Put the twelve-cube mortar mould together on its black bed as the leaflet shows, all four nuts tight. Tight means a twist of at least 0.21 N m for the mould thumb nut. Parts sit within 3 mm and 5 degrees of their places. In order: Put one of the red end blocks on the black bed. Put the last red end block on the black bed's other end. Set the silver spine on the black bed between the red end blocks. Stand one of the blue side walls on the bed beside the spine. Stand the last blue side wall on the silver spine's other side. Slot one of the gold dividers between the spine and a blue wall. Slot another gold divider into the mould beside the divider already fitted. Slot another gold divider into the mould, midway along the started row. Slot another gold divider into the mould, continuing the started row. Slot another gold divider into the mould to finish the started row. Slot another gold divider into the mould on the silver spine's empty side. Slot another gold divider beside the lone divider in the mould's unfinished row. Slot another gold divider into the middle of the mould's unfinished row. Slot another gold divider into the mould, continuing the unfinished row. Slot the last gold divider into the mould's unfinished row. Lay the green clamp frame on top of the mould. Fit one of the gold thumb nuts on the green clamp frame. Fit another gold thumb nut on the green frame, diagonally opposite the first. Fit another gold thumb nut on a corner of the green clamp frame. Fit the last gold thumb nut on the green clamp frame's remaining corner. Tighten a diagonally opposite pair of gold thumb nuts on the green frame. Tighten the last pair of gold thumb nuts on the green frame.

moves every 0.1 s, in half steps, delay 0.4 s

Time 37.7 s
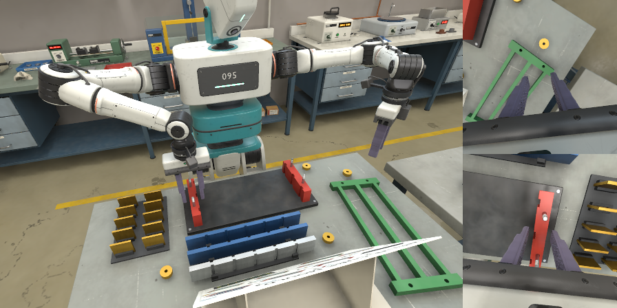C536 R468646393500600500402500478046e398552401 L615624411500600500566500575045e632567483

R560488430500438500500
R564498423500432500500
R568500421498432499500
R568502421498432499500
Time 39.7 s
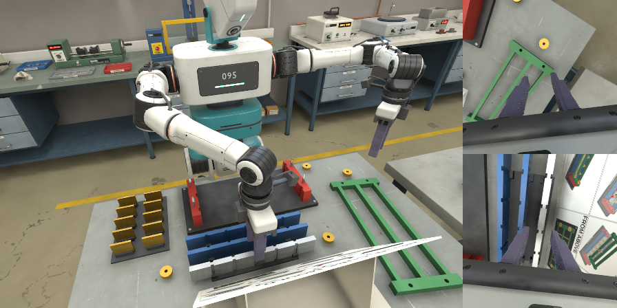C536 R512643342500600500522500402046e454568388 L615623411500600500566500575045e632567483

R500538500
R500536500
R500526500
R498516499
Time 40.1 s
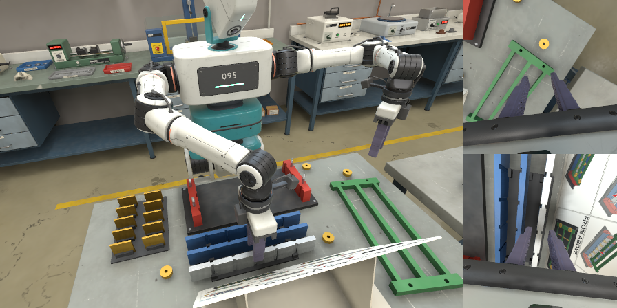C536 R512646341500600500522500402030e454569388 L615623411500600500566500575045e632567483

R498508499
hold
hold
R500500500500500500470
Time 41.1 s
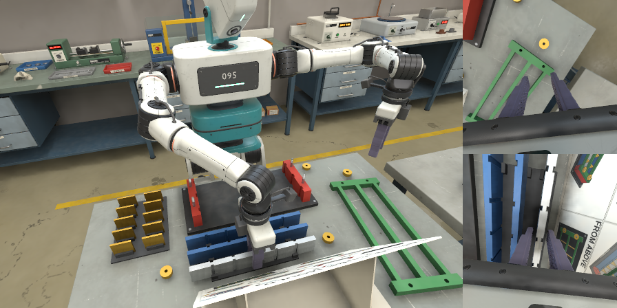C536 R512655341500600500522500402030e455574388 L615623411500600500566500575045e632567483

R500490500
R500478500
R501456498
R502438501
R500422510
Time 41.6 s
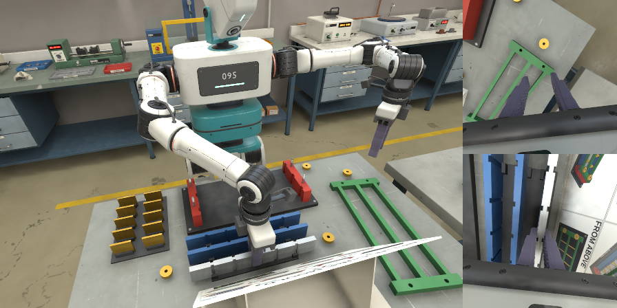C536 R512655341500600500522500402014e455574388 L615624411500600500566500575045e632567483

R501416523e482446501
R501420546e469444502
R498430566e458446503
R498444583e455454504
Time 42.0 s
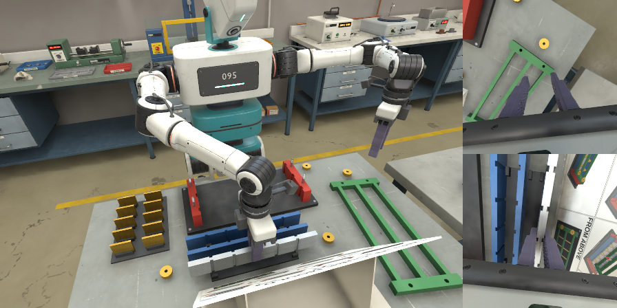C536 R512647341500600500522500402014e454570388 L615624411500600500566500575045e632567483

R498460593e458460506
R500476597e465468507
R499490599e474478505
R499496599e481480506
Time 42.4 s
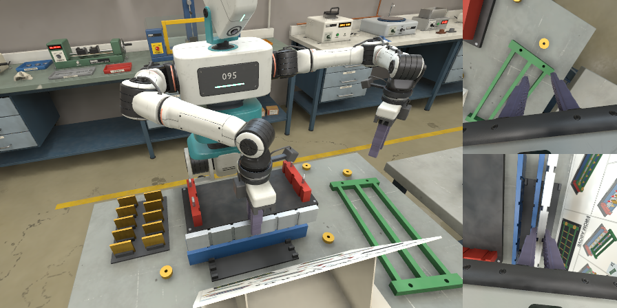C536 R512631351500600499522499402014e447558388 L615624411500600500566500575045e632567483

R499496599e488482506
R501498600e495482506
R500506597e501486506
R499518582e506494502
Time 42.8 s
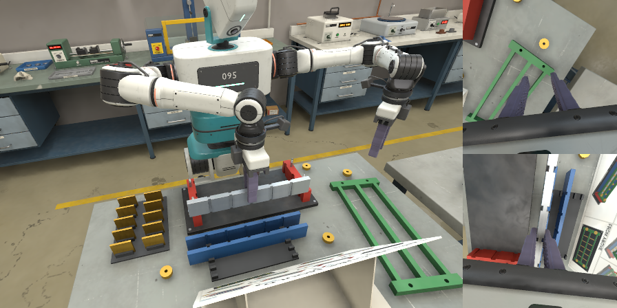C536 R511626372500600499521499402014e439551390 L615624411500600500566500575045e632567483

R499530562e511504498
R501538536e511512496
R500540517e509516494
R501528506500498500500e506516495
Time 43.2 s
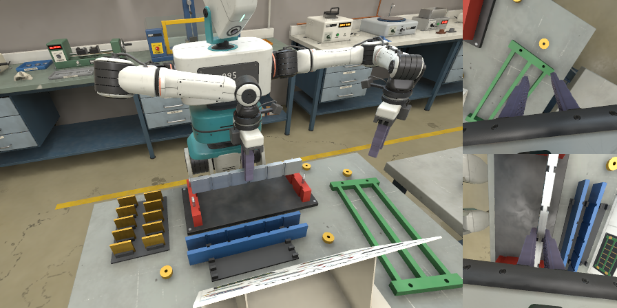C536 R511627393500600499521499402014e437547391 L615624411500600500566500575045e632567483

R500514500e504508498
R500504500
hold
hold
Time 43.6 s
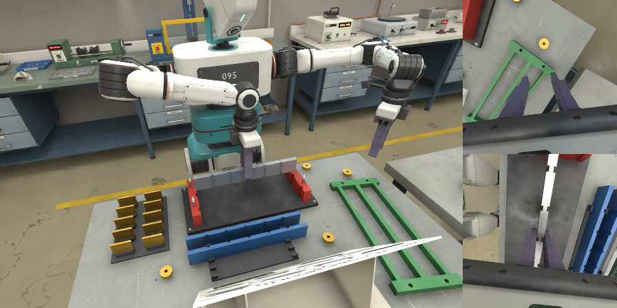C536 R511635402500600500522500402014e439549390 L615624411500600500566500575045e632567483

hold
R500496500
R500502500
R500506500
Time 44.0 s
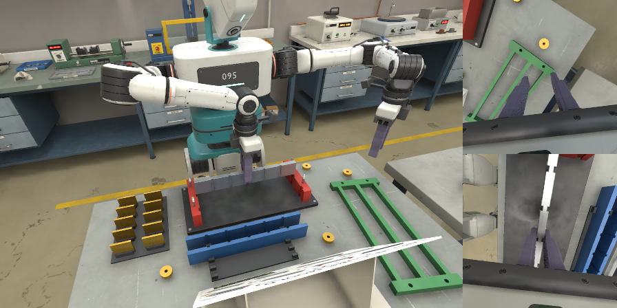C536 R511638403500600500522500403014e440550390 L615624411500600500566500575045e632567483

R499508502498502499500
R499506502
R500506500500500500500
R500506500
R500504500
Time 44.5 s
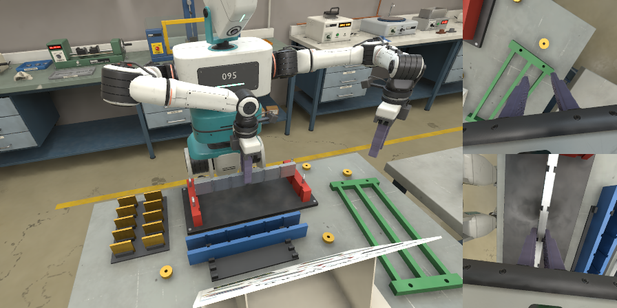C536 R511640402500600500522500402014e440551390 L615624411500600500566500575045e632567483

hold
hold
R500500500
R500508500
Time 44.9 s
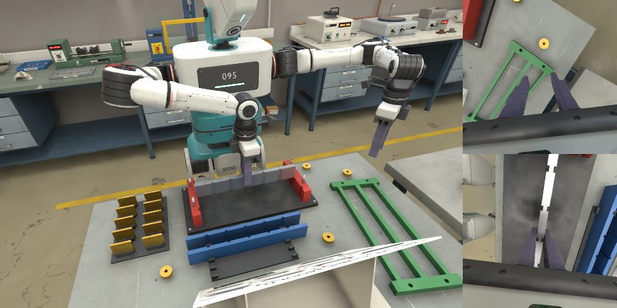C536 R511642403501600500522499402014e440552389 L615624411500600500566500575045e632567483

R500518500
R500526500
R500530500
R500530500
R500520500
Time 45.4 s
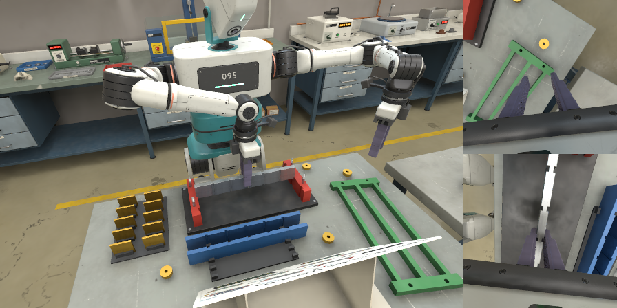C536 R511643403500600499522499402014e440553389 L615624411500600500566500575045e632567483

R500510500
R500502500
hold
hold
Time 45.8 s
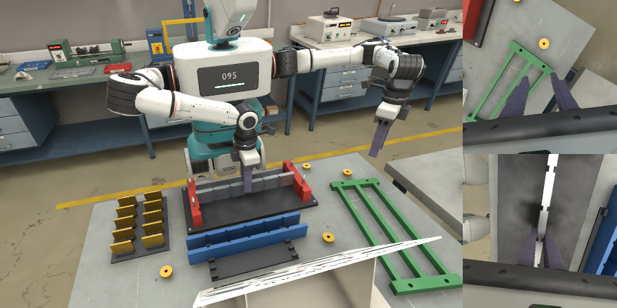C536 R511651403500600499522499402014e442557388 L615624411500600500566500575045e632567483

R500500500500500500516
hold
hold
R500500500
R500498500
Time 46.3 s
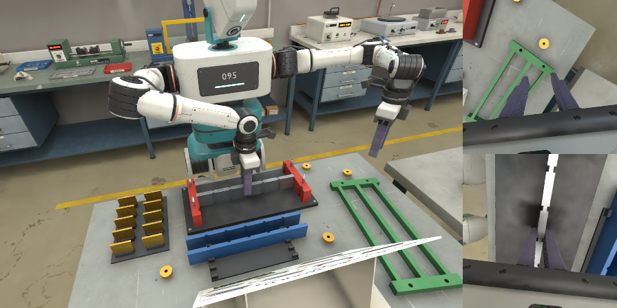C536 R511653403500600499522499402014e442558388 L615624411500600500566500575045e632567483

R500490500
R500478500
R499462502
R500450500e494468508
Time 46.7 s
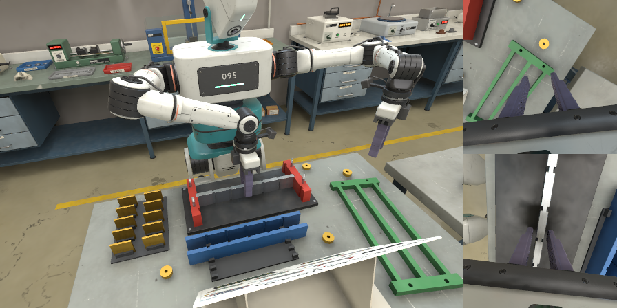C536 R511653403500600499522499402030e442558388 L615624411500600500566500575045e632567483

R499456492
R499468477
R498484449
R497496423
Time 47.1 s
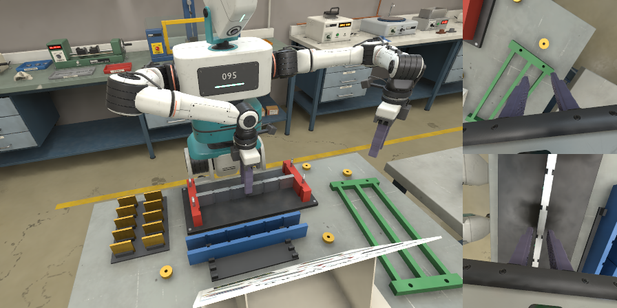C536 R511648403501600499522499402030e441556388 L615624411500600500566500575045e632567483

R497502406
R496500398
R496500395
R496502395
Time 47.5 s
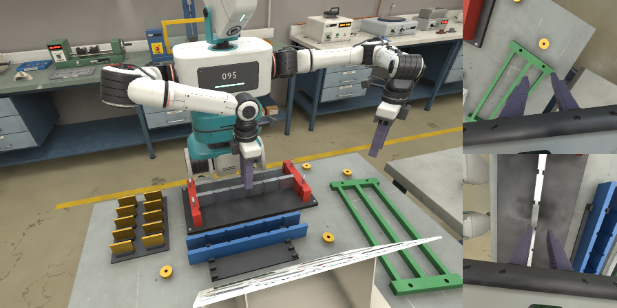C536 R511640397500600499522499402030e439552389 L615623411500600500566500575045e632567483

R497508400
R498514409
R500514430
R499510457
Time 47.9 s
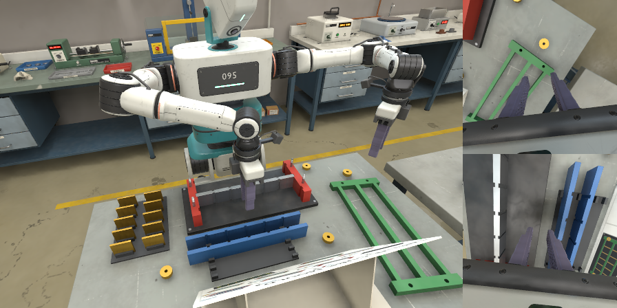C536 R510640374500600500522500402030e438557388 L615623411500600500566500575045e632567483

R501504481
R502502494
hold
hold
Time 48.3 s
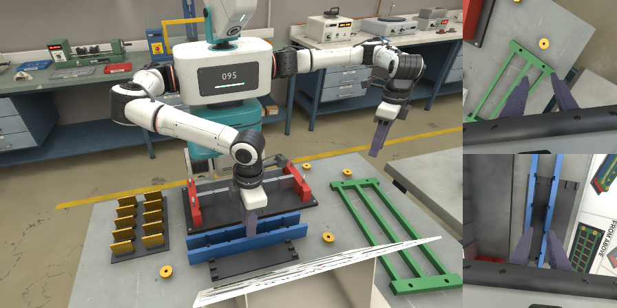C536 R509643355500600501522500402030e442563387 L615624411500600500566500575045e632567483

hold
hold
R500506500
R500512500
R500524500502500501500
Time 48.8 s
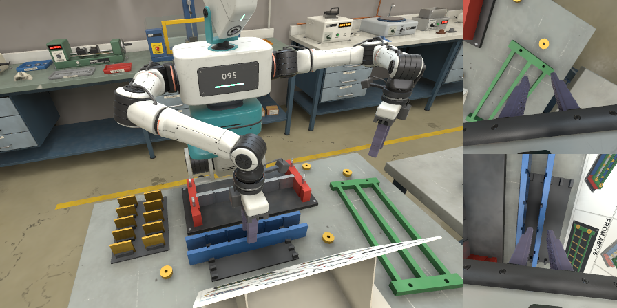C536 R509643352500600499522499402030e444563387 L615623411500600500566500575045e632567483

R500532500
R500536500e506512499
R500536500
R500526500
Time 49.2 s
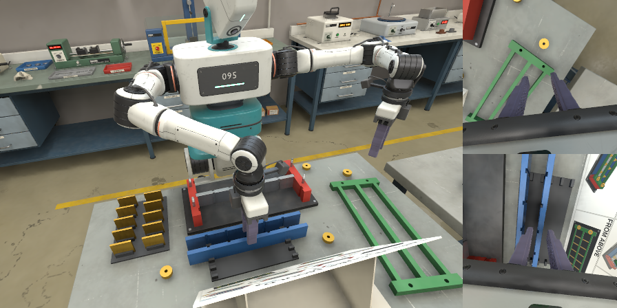C536 R509645352500600500522500402030e444564387 L615623411500600500566500575045e632567483

R501516498
R500508500
hold
hold
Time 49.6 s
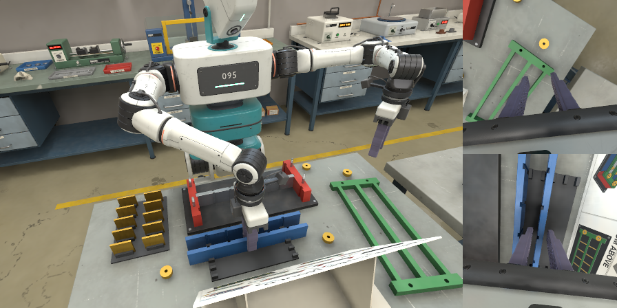C536 R509653353500600500522500402030e445567387 L615623411500600500566500575045e632567483

hold
R500500500500500500470
hold
hold
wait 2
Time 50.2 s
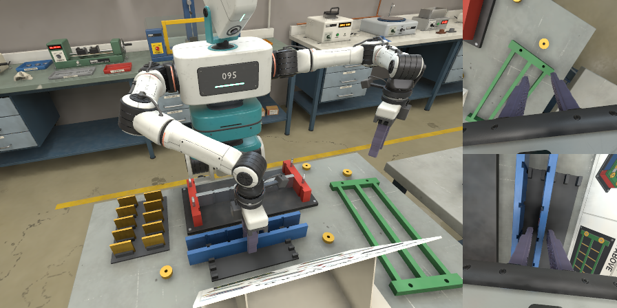C536 R510655353500600500522500402030e445569387 L615624411500600500566500575045e632567483

hold
R500494500
R500484500
R501464498
R501440498
R502420507
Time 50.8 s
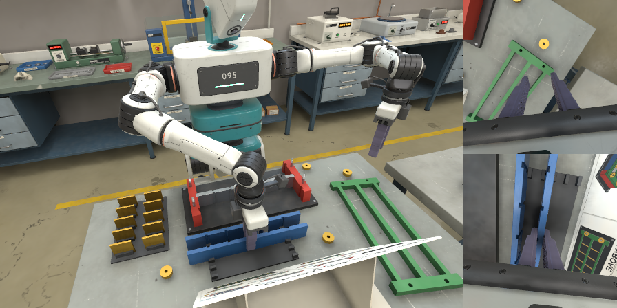C536 R510655352500600500522500402011e445569387 L615623411500600500566500575045e632567483

R503412522
R507418545
R510430570
R513448590500500500500
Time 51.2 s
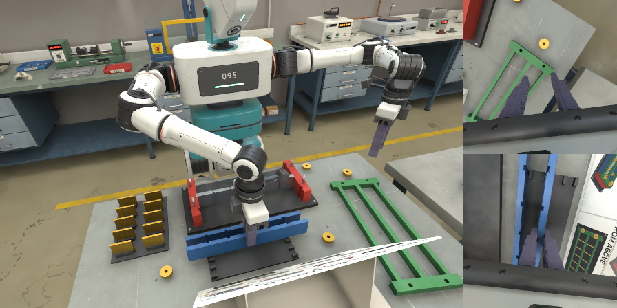C536 R510648352500600500522500402012e445565387 L615624411500600500566500575045e632567483

R515468601e490464510
R513484597e498472509
R513494584e504478508
R511504563
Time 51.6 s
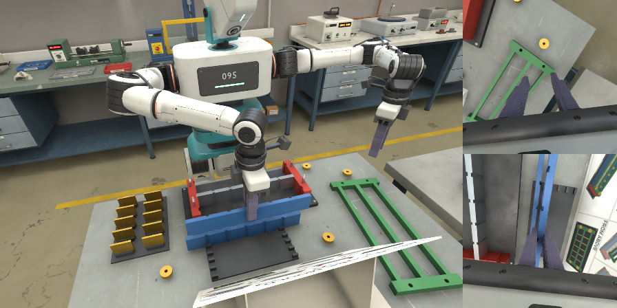C536 R511631362500600500522500402012e441555389 L615624411500600500566500575045e632567483

R505518536
R502530514
R500540503
R502536501
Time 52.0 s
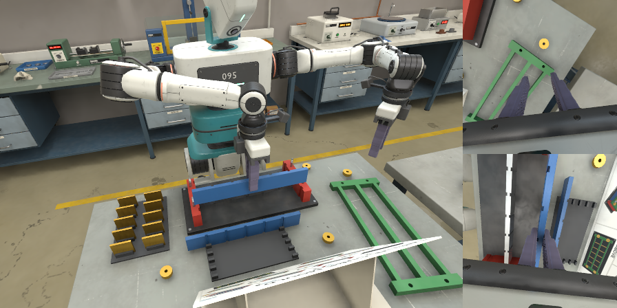C536 R514627383500600499522499402012e440548391 L615624411500600500566500575045e632567483

R500524500
R500512500
hold
hold
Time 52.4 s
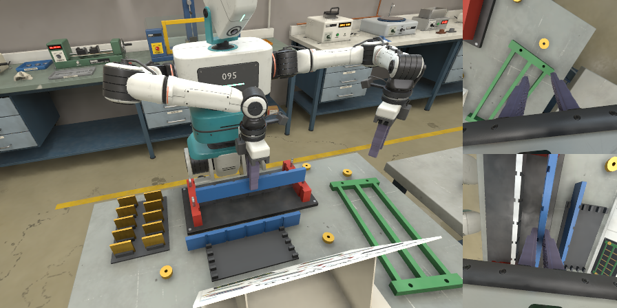C536 R515634387500600500522500402012e441551390 L615623411500600500566500575045e632567483

hold
R500498500
R500504500
R499508502
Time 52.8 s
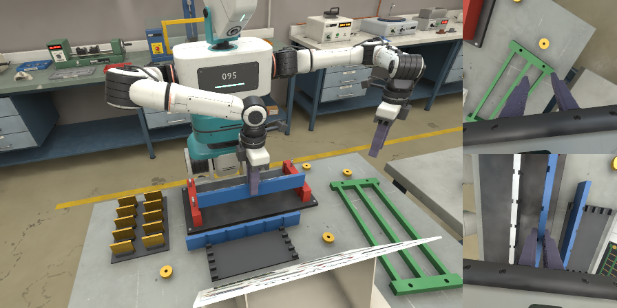C536 R515638387500600500522500402012e442553389 L615624411500600500566500575045e632567483

R499508502
R500506500
R500506500
R500508500
R500506500
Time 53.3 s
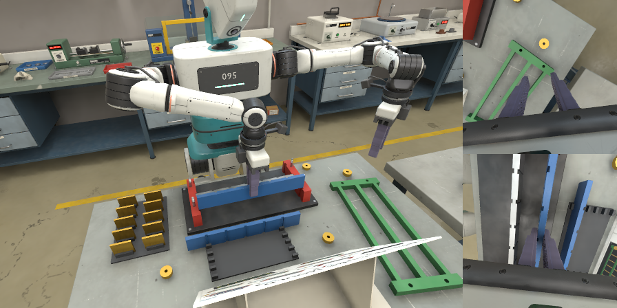C536 R515640387500600500522500402012e442554389 L615624411500600500566500575045e632567483

hold
hold
hold
R500500500
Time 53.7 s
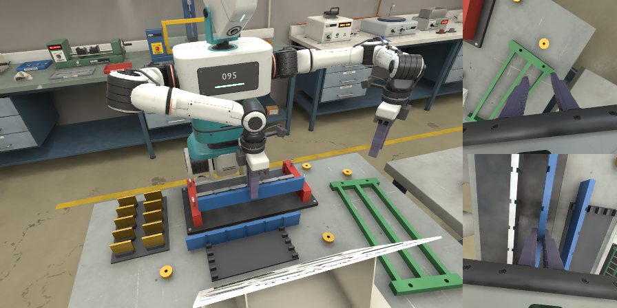C536 R515642387500600500522500402012e442555389 L615624411500600500566500575045e632567483

R500508500
R500518500
R500526500
R500532500
R500530500
R498522499
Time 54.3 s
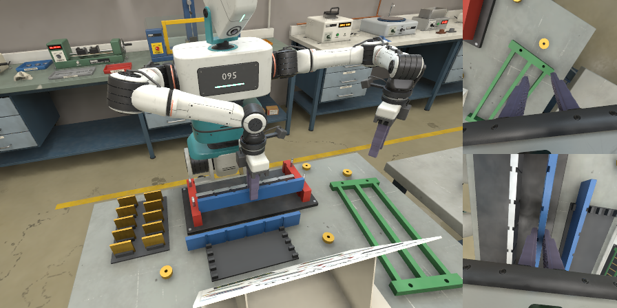C536 R515643387500600500522500402012e442556389 L615624411500600500566500575045e632567483

R500512500
hold
hold
hold
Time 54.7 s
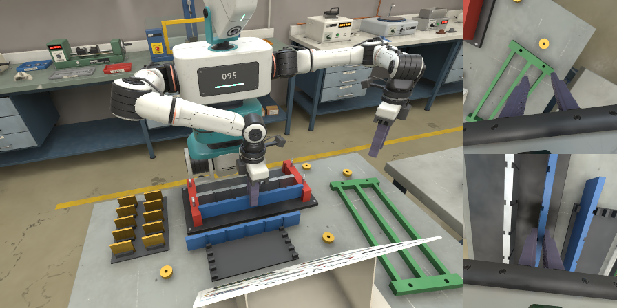C536 R515651387500600500522500402012e443560388 L615624411500600500566500575045e632567483

R500500500498500499518
hold
hold
hold
hold
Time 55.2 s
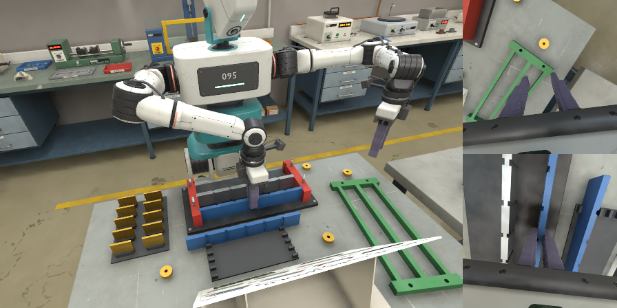C536 R514653387500600500522500402012e443561388 L615624411500600500566500575045e632567483

hold
R500496500
R500486500
R500470500
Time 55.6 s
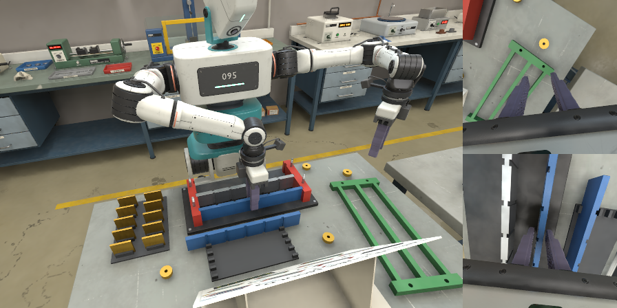C536 R515653387500600499522499402030e443561388 L615624411500600500566500575045e632567483

R499454502
R497454498
R496466492
R492482474
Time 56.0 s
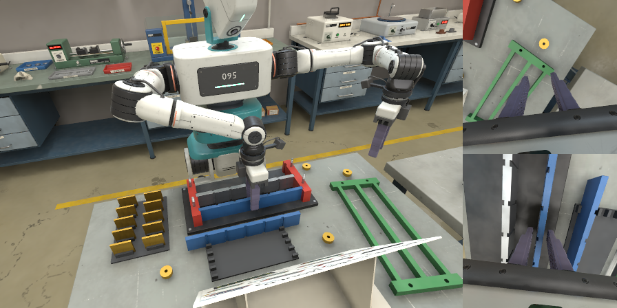C536 R515651387500600499522499402030e443560388 L615624411500600500566500575045e632567483

R485492446e487496500
R478502426
R473508413
R476510422
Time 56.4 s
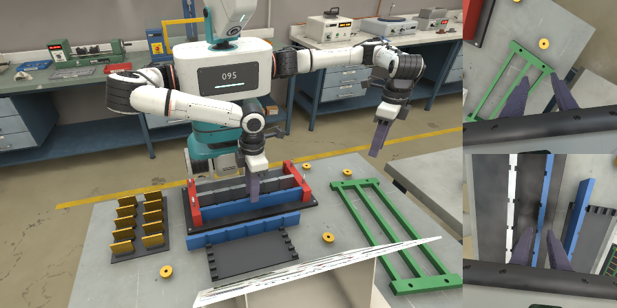C536 R514642386501600499522499402030e441556389 L615623411500600500566500575045e632567483

R482508447
R490506470500500500500
hold
hold
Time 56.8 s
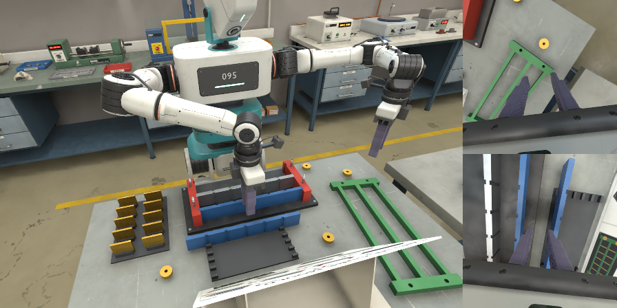C536 R510642371500600499522499402030e438557388 L615623411500600500566500575045e632567483

hold
hold
R500506500
R500512500
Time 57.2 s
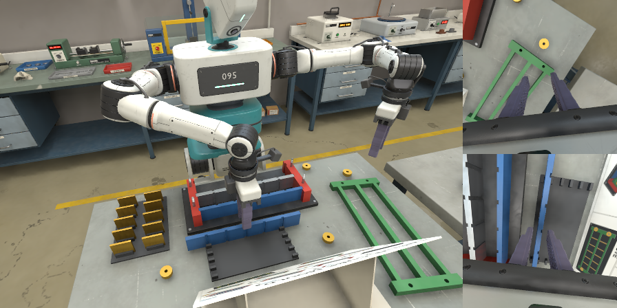C536 R507643363500600500522500402030e437560388 L615623411500600500566500575045e632567483

R500524500
R500532500
R500538500
R500536500
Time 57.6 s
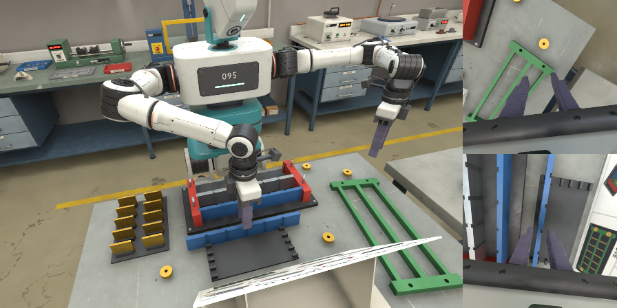C536 R507644363500600500522500402030e437560388 L615623411500600500566500575045e632567483

R500526500
R501516498
R501508498
hold
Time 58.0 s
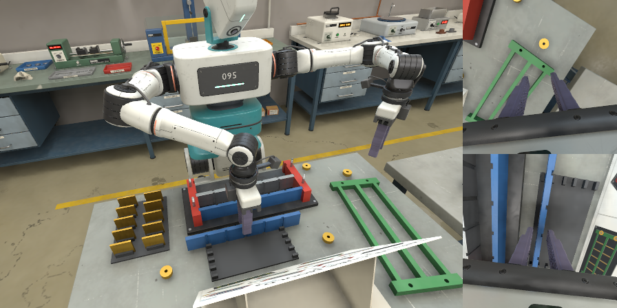C536 R507650363500600500522500402030e438563387 L615623411500600500566500575045e632567483

hold
hold
R500498500500500500470
hold
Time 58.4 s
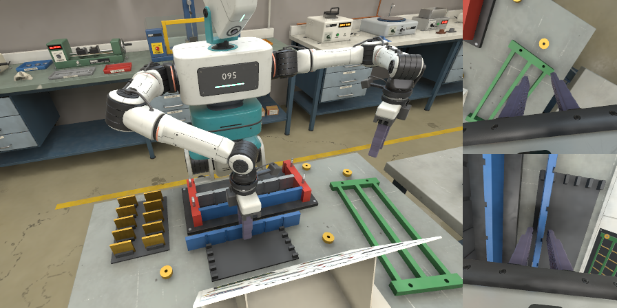C536 R507655363500600500522500402030e439565387 L615623411500600500566500575045e632567483

R500500500
hold
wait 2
R500496500
R500488500
